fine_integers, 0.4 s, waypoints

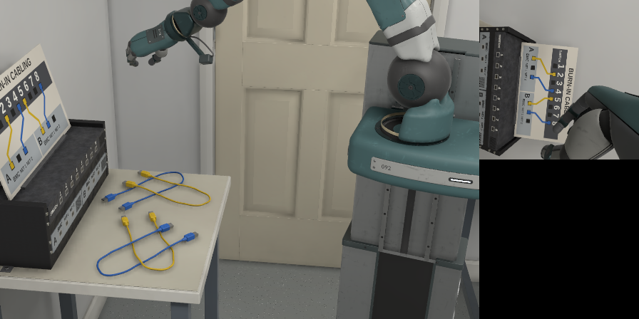R -29 -618 427, -58 -46 -67, 62 -78 0, 11, tips 15 29 125, 15 65 125, 6 44 75. Base. Camera 1351 138 949, -84 -32 -44, -36 93 1
-2896,-61793,42723,24988,8719,-11144,1101,1502,2851,12451,1524,6516,12545,623,4390,7459,0,0,0

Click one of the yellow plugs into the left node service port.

-2889,-61783,32625,24976,8731,-11123,1101,1461,2842,12501,1463,6521,12572,613,4394,7457,7,0,-4
